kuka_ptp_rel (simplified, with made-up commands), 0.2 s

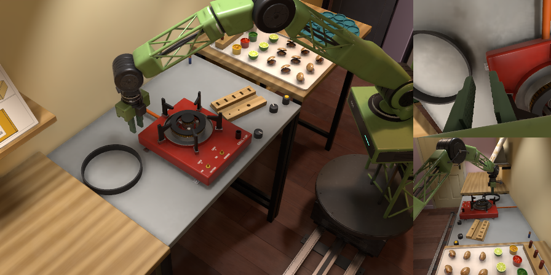R joints -11 50 67 0 63 51, 1031 184 920, -1 0 -100, -65 -76 0, 24. Torso joints 545. Base. Camera 847 1260 1998, -3 -69 -72, -100 5 0

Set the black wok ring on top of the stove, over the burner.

PTP_REL {A1 -0.79, A2 2.95, A3 -2.53, A4 0.01, A5 -0.43, A6 0.78}
